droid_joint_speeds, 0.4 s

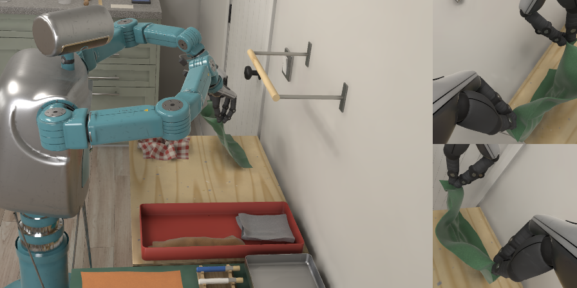R joints 107 5 -81 77 67 -74 48, 590 77 179, -1 0 -100, 89 45 0, 0, tips 14 37 125, 19 49 125, 4 48 126. L joints 114 56 -91 103 79 -66 34, 586 242 181, 0 0 -100, -96 29 0, 0, tips 13 -40 125, 19 -47 124, 5 -50 125. Torso joints 216. Base. Camera 247 -1697 1019, 16 87 -46, 99 -14 8

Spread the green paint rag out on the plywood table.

[0.20, 0.13, 0.10, 0.09, 0.19, -0.16, -0.06, 1.00, 0.000, 0.000, 0.000, 0.000, 0.000, 0.000, 0.000, 0.000, 0.000, 0.17, -0.09, 0.13, -0.08, 0.18, -0.24, -0.05, 1.00, 0.000, 0.000, 0.000, 0.000, 0.000, 0.000, 0.000, 0.000, 0.000, 0.001, 0.000, 0.000, 0.000]
